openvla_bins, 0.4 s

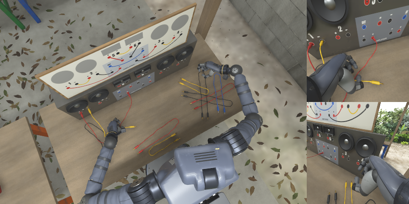R 309 -190 1257, -57 37 73, -62 -78 -9, 11, tips 17 29 106, 18 65 108, 6 43 74, -10 40 66, -22 40 59. L -214 156 1285, 40 6 92, 55 79 -29, 11, tips 17 -28 107, 17 -66 108, 7 -43 74, -10 -40 66, -21 -39 59. Base. Camera 1355, 0 -29 -96

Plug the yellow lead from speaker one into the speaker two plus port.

128 128 128 128 128 128 29 128 128 128 128 128 128 128 128 128 128 128 128 128 128 128 154 137 151 133 142 208 30 128 128 128 128 128 128 128 128 128 128 128 128 128 128 128 128 128 128
